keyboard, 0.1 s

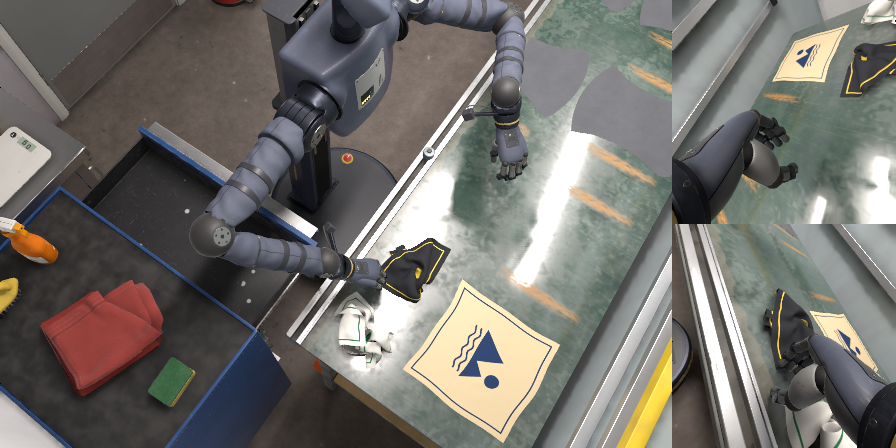R 56 1557 488, 1 100 0, 99 -1 11, 34, tips 15 22 124, 21 71 126, 4 71 125, -12 71 122, -27 73 109. L 414 1418 750, 0 100 0, -28 0 96, 35, tips 15 -22 124, 21 -71 125, 4 -72 125, -12 -73 121, -28 -74 109. Base. Camera 1581, -1 92 38, 100 2 0

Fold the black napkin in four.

R> d5 r1 index 0 0 -1 L> x1
